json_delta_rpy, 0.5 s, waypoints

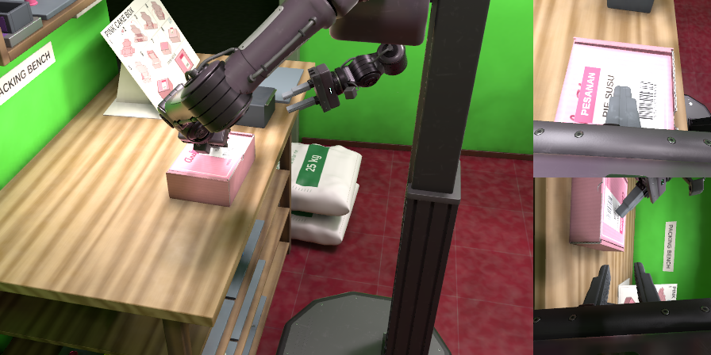R 263 -158 984, 86 41 -31, 29 13 95, 30. L 420 -18 923, 0 -70 -71, -100 -1 0, 0. Base. Camera -35 1183 1710, 21 -79 -57, -97 -25 -2

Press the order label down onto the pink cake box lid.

{"right": {"position": {"x": -1.2, "y": 1.8, "z": 0.6}, "rotation": {"roll": 0.0, "pitch": -0.2, "yaw": -0.1}}, "left": {"position": {"x": -34.9, "y": 0.1, "z": -5.9}, "rotation": {"roll": 0.1, "pitch": -0.1, "yaw": 0.5}}, "base": {"forward": -0.1, "left": 0.2, "turn_left": 0.0}}
